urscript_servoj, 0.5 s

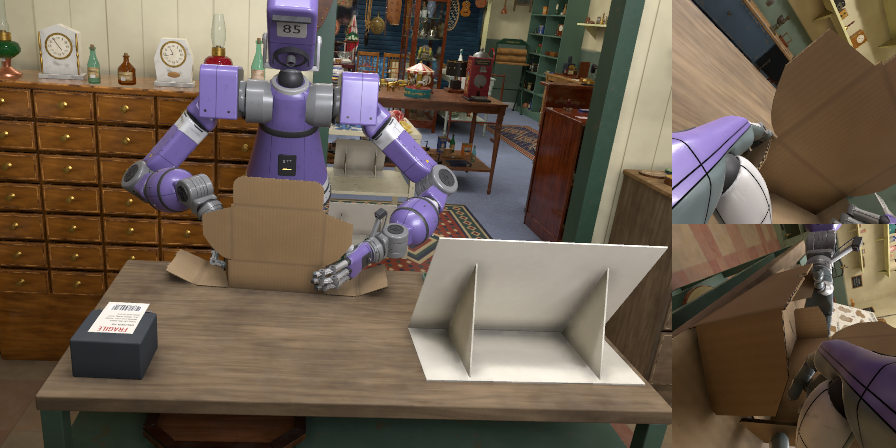R joints 30 42 -26 125 49 -51 -58, 451 -110 35, 62 1 -78, 6 100 6, 22, tips 17 21 107, 17 72 108, 7 44 74, -10 40 66. L joints 34 52 -41 104 142 -20 -5, 443 82 65, -7 -99 -9, -98 5 18, 96, tips 18 26 115, 22 -120 116, 4 -118 120, -13 -120 114. Torso joints 447. Base. Camera 1776 22 630, -94 7 -33, 5 100 7
servoj([0.5283, 0.7416, -0.4523, 2.1791, 0.8541, -0.8925, -1.0131]) # right
rq_move(196) # right
set_thumb([0.017, 0.021, 0.107]) # right
set_index([0.017, 0.072, 0.108]) # right
set_middle([0.007, 0.044, 0.074]) # right
set_ring([-0.010, 0.040, 0.066]) # right
servoj([0.5906, 0.9133, -0.7096, 1.8098, 2.4721, -0.3574, -0.0840]) # left
rq_move(0) # left
set_thumb([0.018, 0.026, 0.115]) # left
set_index([0.022, -0.120, 0.116]) # left
set_middle([0.004, -0.118, 0.120]) # left
set_ring([-0.013, -0.120, 0.114]) # left
set_torso([0.447])
set_base([0.000, 0.000, 0.0000])

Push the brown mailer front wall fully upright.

rq_move(197) # right
set_index([0.017, 0.073, 0.108]) # right
set_ring([-0.010, 0.040, 0.065]) # right
servoj([0.5831, 0.9000, -0.7013, 1.7997, 2.4729, -0.3661, -0.0977]) # left
set_thumb([0.015, 0.026, 0.115]) # left
set_index([0.022, -0.116, 0.119]) # left
set_middle([0.004, -0.113, 0.125]) # left
set_ring([-0.014, -0.118, 0.118]) # left
set_base([0.000, 0.000, -0.0001])
